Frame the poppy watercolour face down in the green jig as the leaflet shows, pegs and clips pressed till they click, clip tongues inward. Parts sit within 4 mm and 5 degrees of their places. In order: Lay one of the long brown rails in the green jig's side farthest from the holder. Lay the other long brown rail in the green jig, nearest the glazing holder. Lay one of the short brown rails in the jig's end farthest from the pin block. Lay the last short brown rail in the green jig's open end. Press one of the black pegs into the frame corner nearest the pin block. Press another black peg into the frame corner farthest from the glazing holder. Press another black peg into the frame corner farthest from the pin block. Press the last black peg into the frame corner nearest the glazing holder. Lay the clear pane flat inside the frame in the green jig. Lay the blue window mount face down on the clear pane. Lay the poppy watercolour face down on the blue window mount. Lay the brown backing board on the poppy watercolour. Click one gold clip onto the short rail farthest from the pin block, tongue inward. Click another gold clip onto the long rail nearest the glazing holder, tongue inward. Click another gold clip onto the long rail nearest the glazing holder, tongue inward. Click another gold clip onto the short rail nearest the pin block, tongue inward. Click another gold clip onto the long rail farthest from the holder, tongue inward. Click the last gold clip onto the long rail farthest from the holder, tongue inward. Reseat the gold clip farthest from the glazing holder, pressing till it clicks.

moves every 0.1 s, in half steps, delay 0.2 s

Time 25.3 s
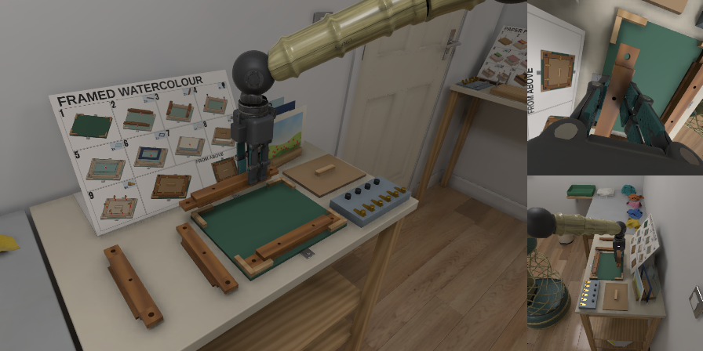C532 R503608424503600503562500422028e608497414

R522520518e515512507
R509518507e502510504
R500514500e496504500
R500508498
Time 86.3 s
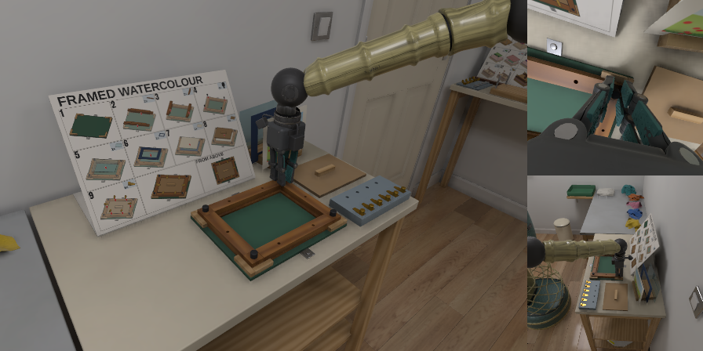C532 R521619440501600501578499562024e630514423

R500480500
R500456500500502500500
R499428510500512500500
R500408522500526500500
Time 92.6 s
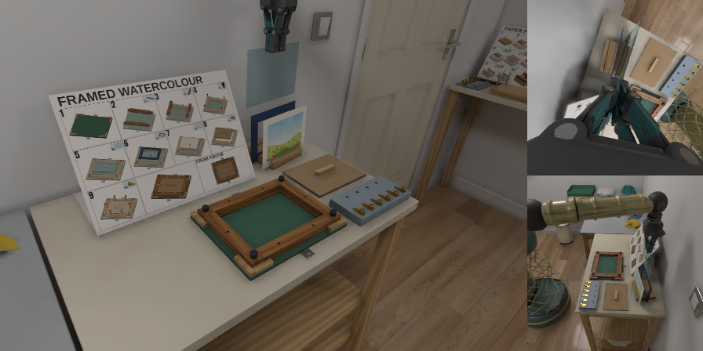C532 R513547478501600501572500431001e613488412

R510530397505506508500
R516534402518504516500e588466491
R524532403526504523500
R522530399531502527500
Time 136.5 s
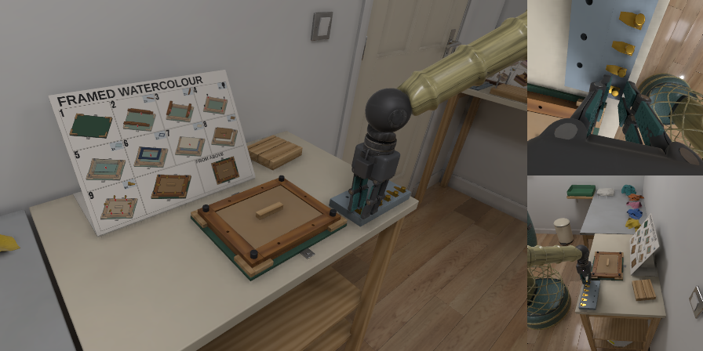C532 R567620410501600501562500421023e669498416

hold
R498500498500500500483
hold
hold
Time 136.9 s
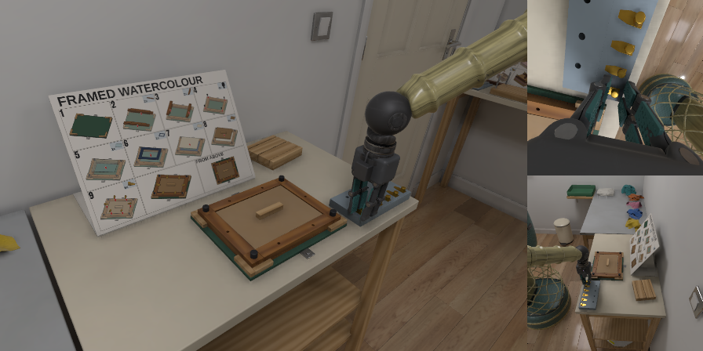C532 R568620410501600501561500421023e668498416

hold
hold
hold
hold
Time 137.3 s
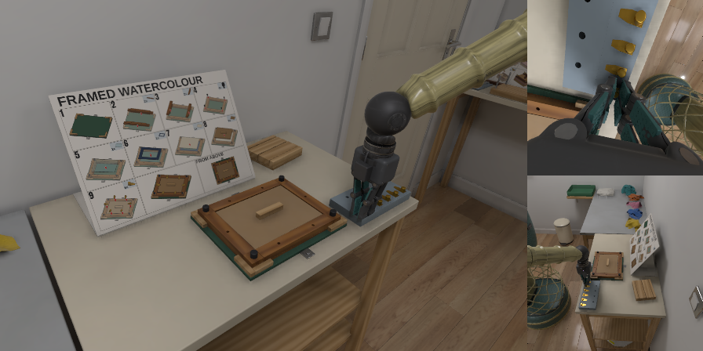C532 R567620410501600501561500421006e668498416

hold
R500470500
R494444499500502500500
R467444489500518500500
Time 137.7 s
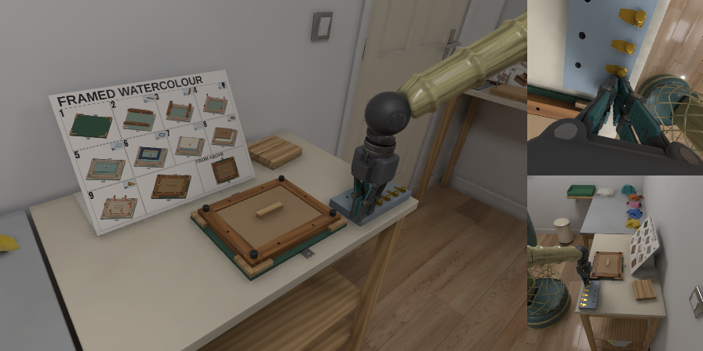C532 R567620410501600501561500421006e668498416

R436464480500538498500
R411482477500550498500
R403496472500556500500
R400498470500558502500
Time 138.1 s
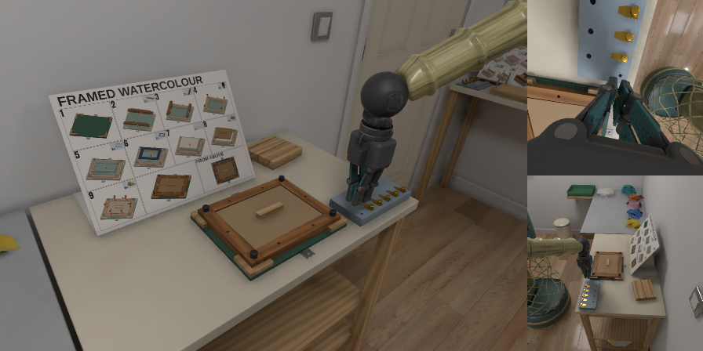C532 R558610407501600501545500411006e657490415

R399500470500558502500
R399500472500558500500
R397502470500558500500
R397500470500558502500
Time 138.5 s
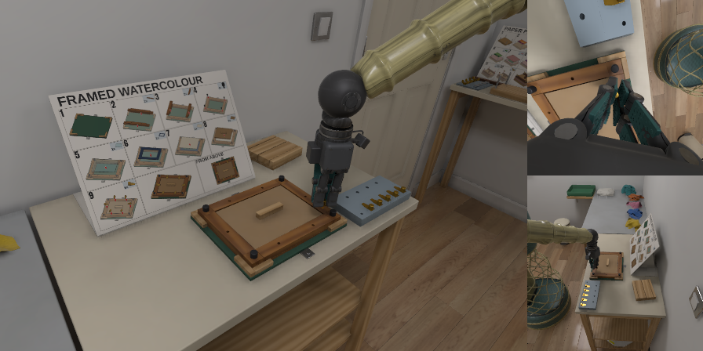C532 R539609402501600501508501400006e638487415

R399498470500558502500
R401500472500558502500
R403500474500556502500
R411502475500552502500
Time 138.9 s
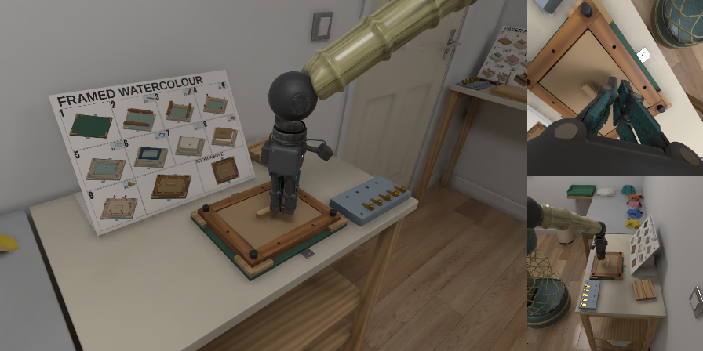C532 R516610395502600500465501407006e614484411

R423504478500546502500
R440508482502536502500
R456512486502526502500
R475516492500514502500
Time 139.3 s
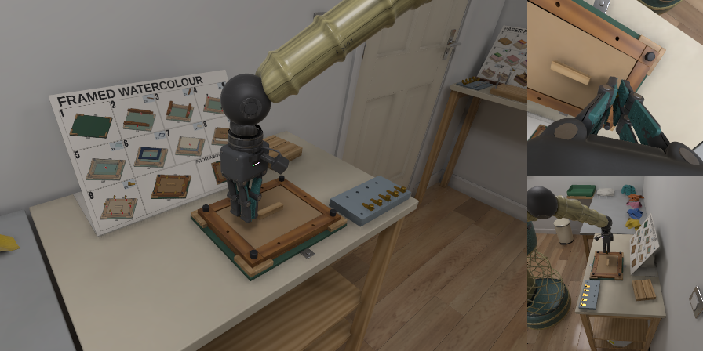C532 R497610389502600500431501428006e594485404

R492518499
R500514500500502500500
R500508500
hold
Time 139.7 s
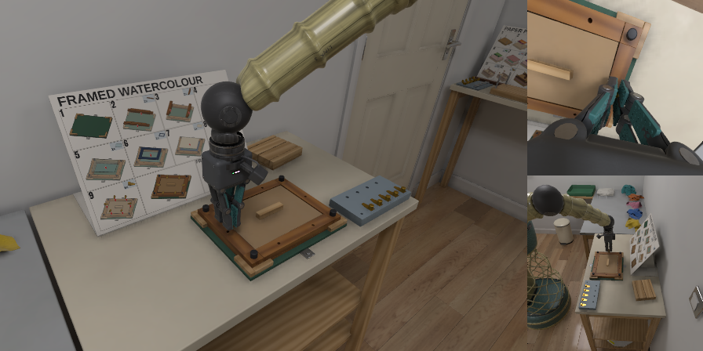C532 R491614387501600500422501437006e587486402

hold
R502500502
hold
hold
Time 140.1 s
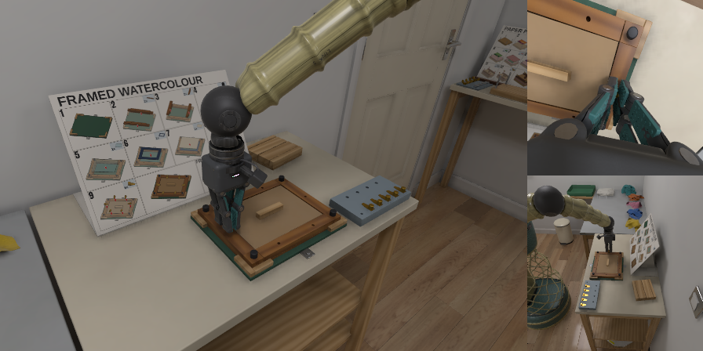C532 R491615387501600501422501437006e587487402

hold
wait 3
R500504498500500502500
R500510498498500504500
R500518498
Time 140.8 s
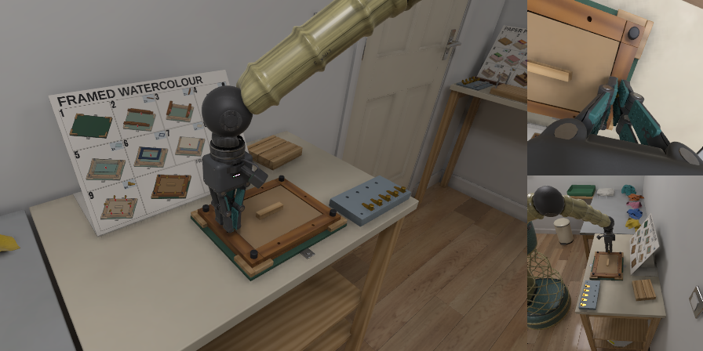C532 R491615387501600501422501437006e587487402

R500524498
R500526496
R500522498
R500520498
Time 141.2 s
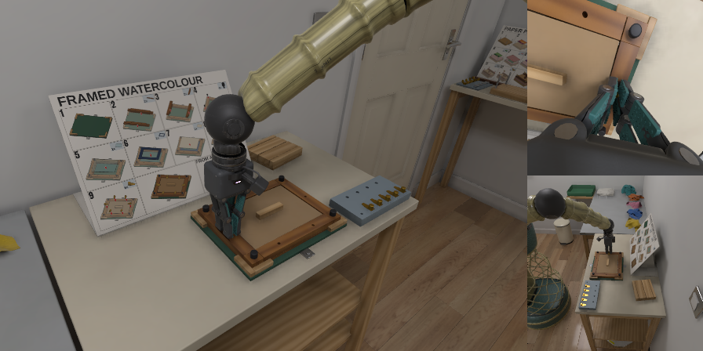C532 R491619387499600500422500437006e587489403

hold
R500520498
hold
R500518498
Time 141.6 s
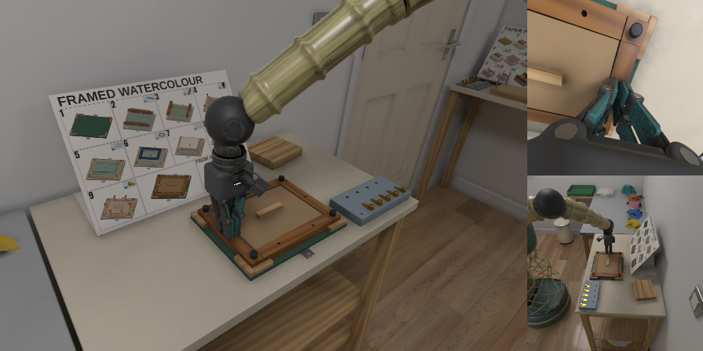C532 R491619387499600500422500437006e586490403

R500508498
R500500498500498500517
R500498498
hold
R502500502
R502496502
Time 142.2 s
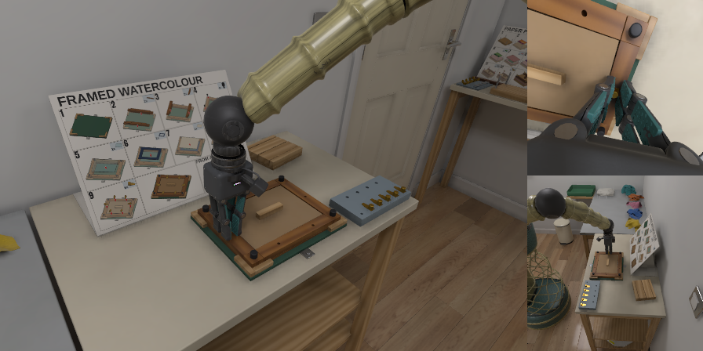C532 R490619387499600500423500437021e586489402

R500480500
R504462502
R535456511
R568464521500502500500
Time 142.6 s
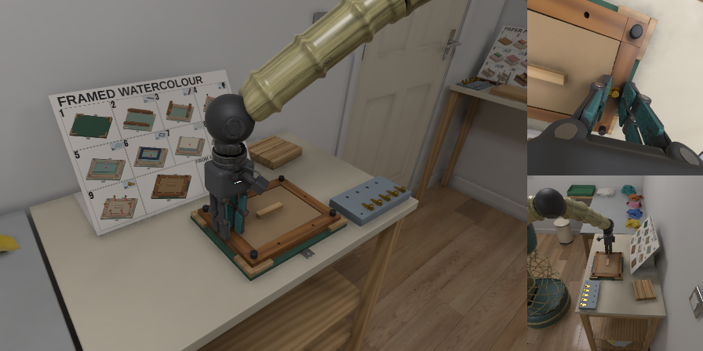C532 R491617387499600500423500437023e587488402

R591480527
R600494530e588476519
R604502534e588482517
R606502534
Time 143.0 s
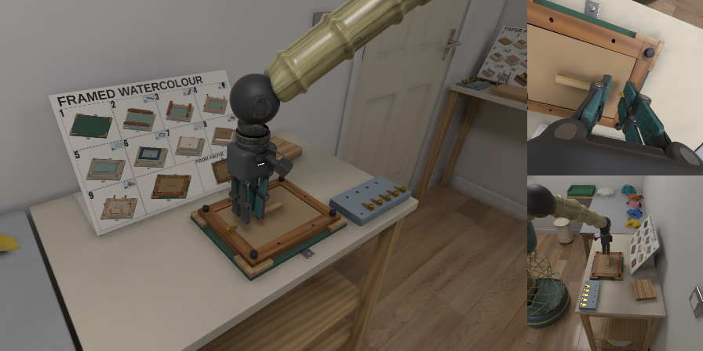C532 R504610392499600500422499437023e601482405

R608500533
R608500533
R608500535
R608500535
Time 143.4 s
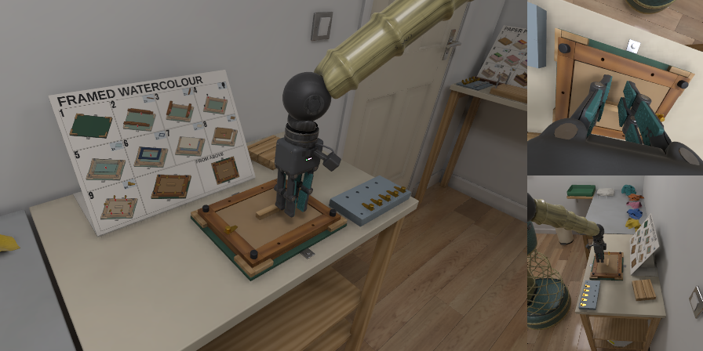C532 R530610400499600500422499437023e628478410

R606500536
R604502534500502498500
R598502530
R589504529
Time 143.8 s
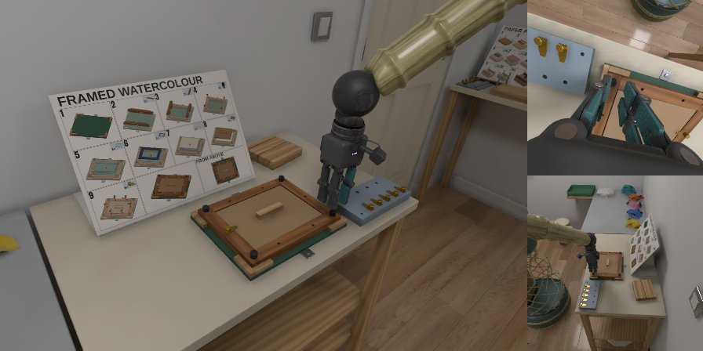C532 R553610408499600500422499438023e652479411

R573506523
R554510519
R531516511
R513518505
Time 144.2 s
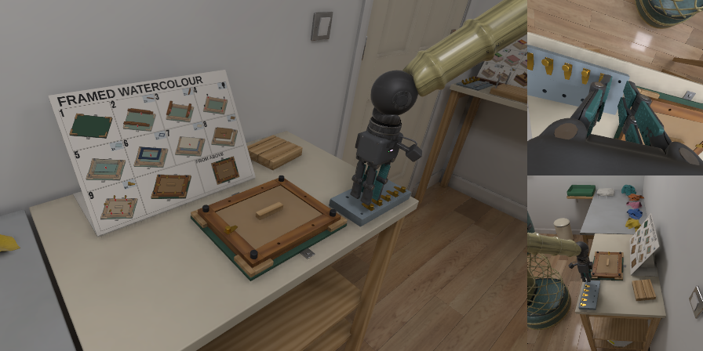C532 R571611414499600500421499438023e669482409

R504516502
R500510500
hold
hold
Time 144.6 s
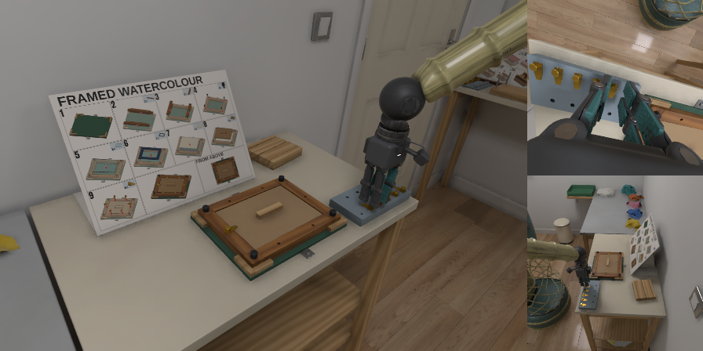C532 R574615415499600500421499438023e669483410

R498500498
hold
hold
hold
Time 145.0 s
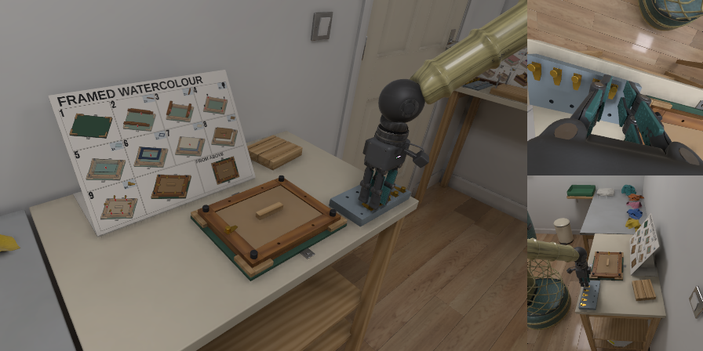C532 R574615415500600500421500438023e669483410

hold
R500514500
R500526502502502498500
R500524502
R498512500
R502504498
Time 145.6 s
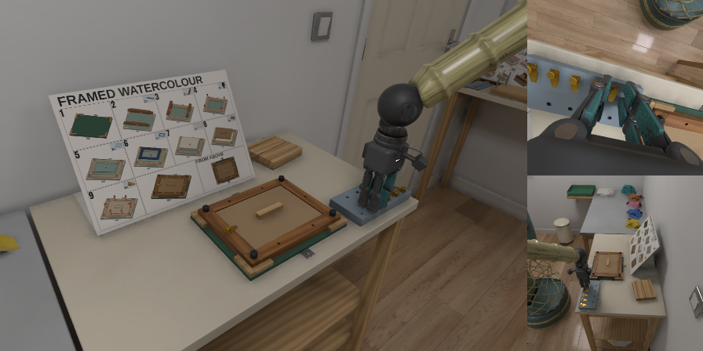C532 R574619416501600500421501439023e666484411

hold
R498500500
R496500500500500500483
hold
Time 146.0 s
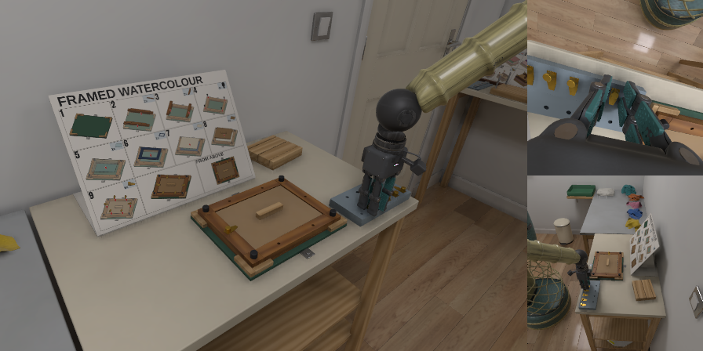C532 R574620415500600501421501439023e666484411

R500498498
hold
hold
hold
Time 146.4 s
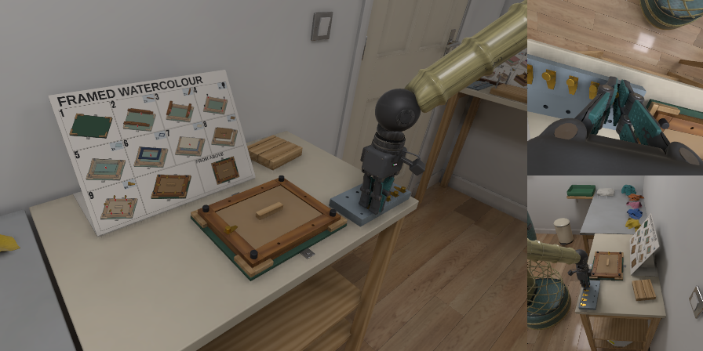C532 R574620416500600501421501439006e665484412

R500470500
R494444499500494500500
R470444499500468500500
R444462500500440498500
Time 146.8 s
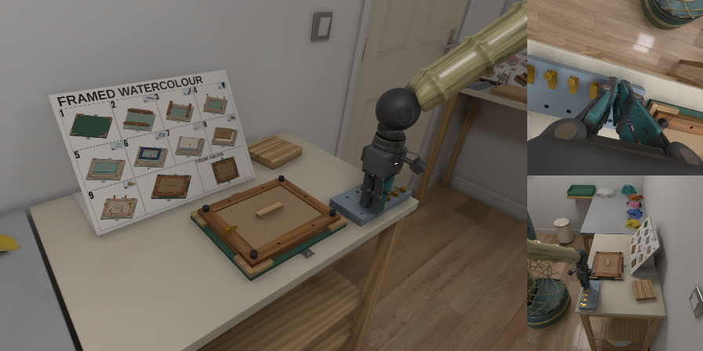C532 R574618416501600500421501439006e667484411

R424482502500422498500
R418496502500412500500
R418500500500410500500
R418500500500410500500
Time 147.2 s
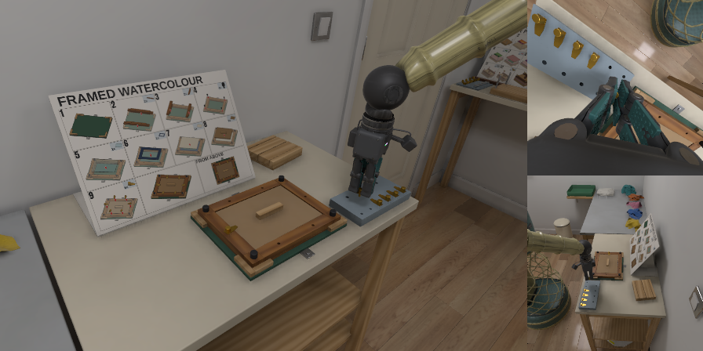C532 R563609416501600500451501413006e661482411

R414500501500410502500
R414500501500410502500
R416500500500410502500
R416500500500410502500
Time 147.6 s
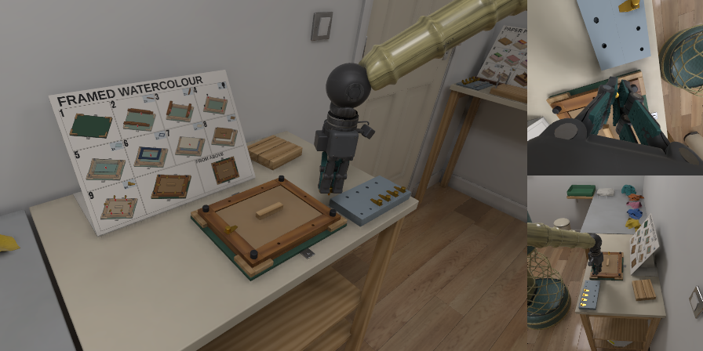C532 R545609416501600500517500401005e646486415

R416498500500410500500
R416498500500408500500
R416500500500410502500
R416502502500410502500
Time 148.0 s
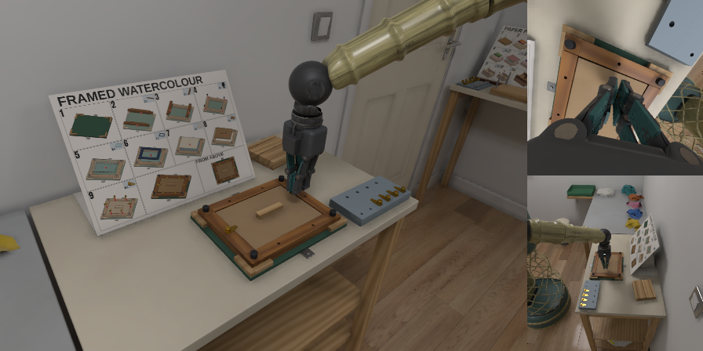C532 R526609415501600500576499435005e631493417

R418500502502412502500
R422500500502414502500
R428502499500420502500
R434504501500428500500
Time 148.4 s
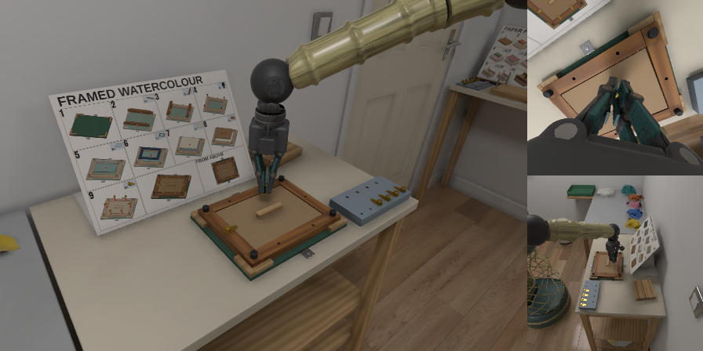C532 R505609416501600500600499505005e613502417

R444508502500438500500
R454510501500450502500
R472514499502470502500
R488518499502486502500
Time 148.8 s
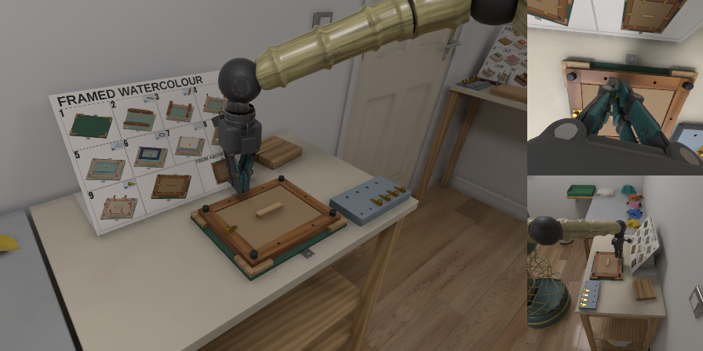C532 R493610415501600500586499550005e604507416

R496516498
R500508500
R500504500
hold
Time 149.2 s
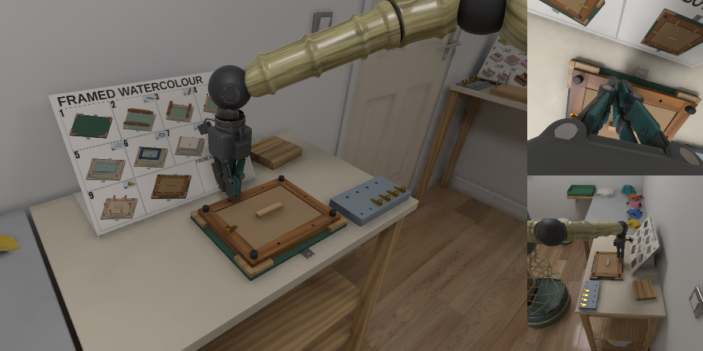C532 R489614415501600500578499563005e600511415

hold
R502498502
hold
hold
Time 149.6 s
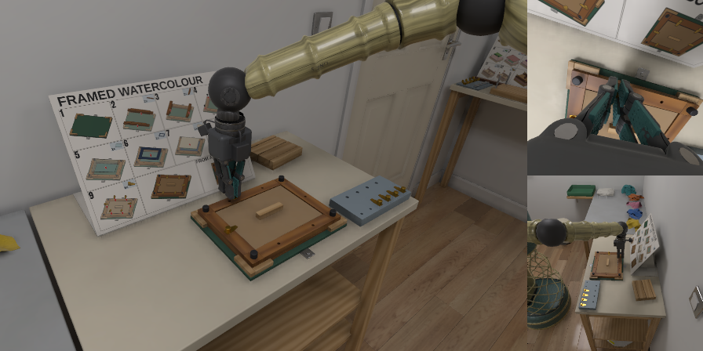C532 R489615415500600500578499563005e600511416

R500500498
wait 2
R499504494
R497508490
R497512492
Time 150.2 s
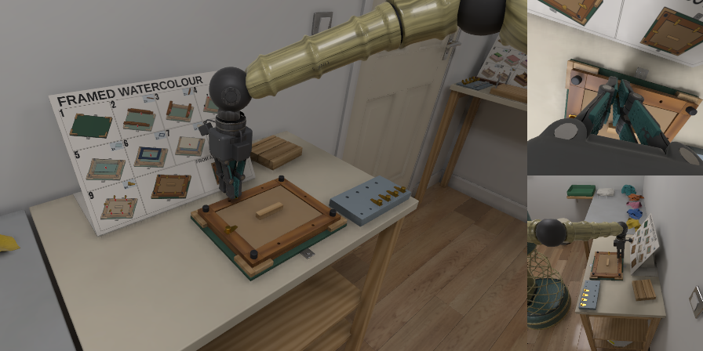C532 R489614416500600500578499563005e601511416

R500512496
R500516498
R500522498
R500524498
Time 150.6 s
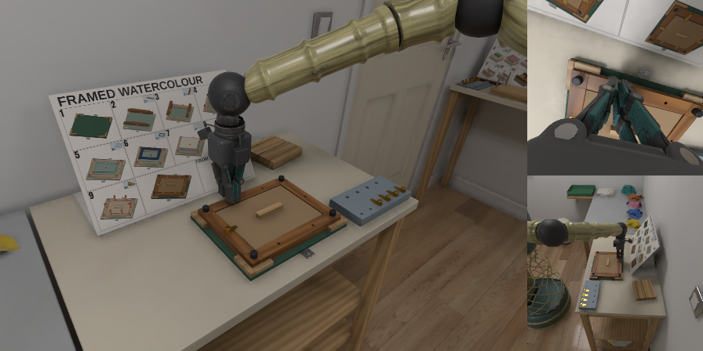C532 R489617414500600500578499563005e600512416

R500522500
R500522498
hold
hold
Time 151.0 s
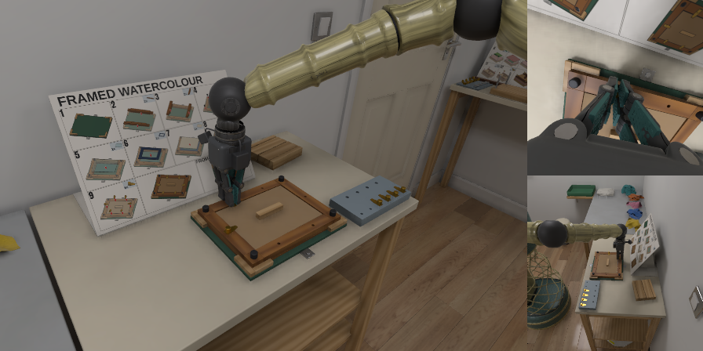C532 R489619414500600501578500563005e599513416

R500510498
R500500498500500498517
R500498498
hold
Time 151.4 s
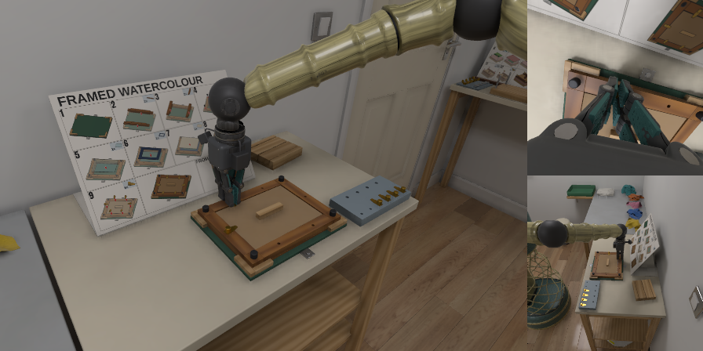C532 R489619414501600501578499563009e599513415

R502496502
R502494502
R500480502
R499462494500498500500
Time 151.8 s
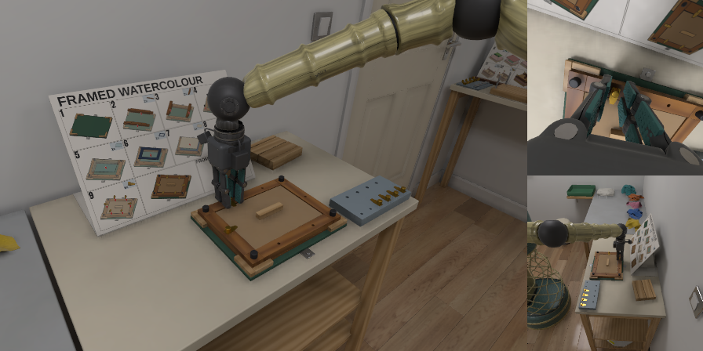C532 R489619414501600501578499563023e599513415

R500456462500494500500
R503462427500490500500
R503474407500488500500
R502490403498486498500
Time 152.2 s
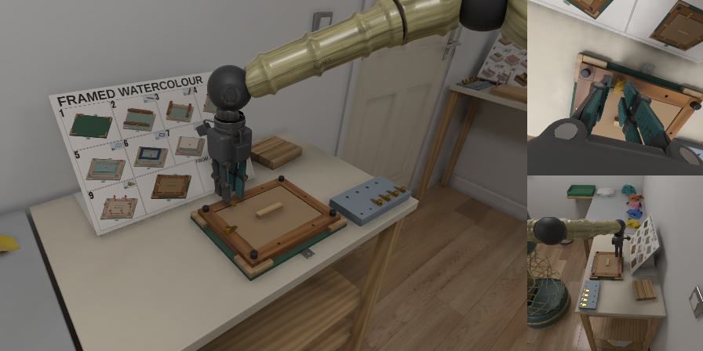C532 R489611409501600501576499565023e600509415

R502502417498488498500
R502510436500490500500
R502516462500494500500
R500518484
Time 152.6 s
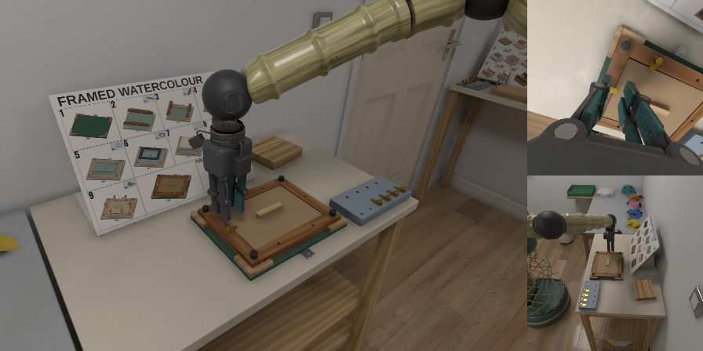C532 R490610389501600501569499572023e598504413

R498516496
R498510500
R500504500
hold
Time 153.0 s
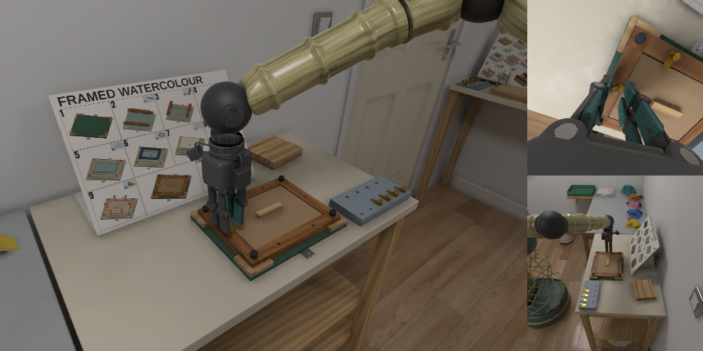C532 R490613387501600501569499573023e596505413

hold
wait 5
R502500500
hold
R500498500
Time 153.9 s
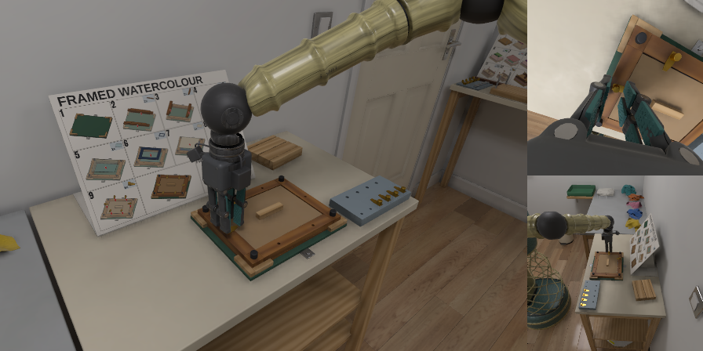C532 R490614387501600501569499573023e596506413

R498498500
hold
hold
R500512500
